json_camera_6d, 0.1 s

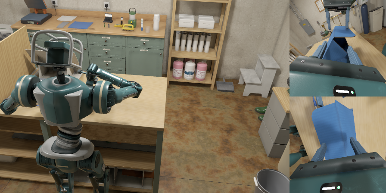R -391 -62 1825, -27 53 81, 9 -82 57, 75. L -527 -56 1866, 99 10 -4, -11 94 -33, 66. Base. Camera 1156, 3 -83 -56
{"right": {"position": [-0.391, -0.062, 1.825], "rotation": [-0.960, -0.220, -0.173, 0.086, -0.819, 0.567], "gripper": 0.075}, "left": {"position": [-0.527, -0.056, 1.866], "rotation": [-0.005, -0.328, -0.945, -0.108, 0.939, -0.325], "gripper": 0.066}, "base": [0.000, 0.000, 0.000]}

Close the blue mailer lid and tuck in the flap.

{"right": {"position": [-0.391, -0.062, 1.826], "rotation": [-0.960, -0.221, -0.173, 0.086, -0.819, 0.567], "gripper": 0.075}, "left": {"position": [-0.522, -0.087, 1.909], "rotation": [0.041, -0.121, -0.992, -0.298, 0.946, -0.128], "gripper": 0.026}, "base": [0.000, 0.000, 0.000]}
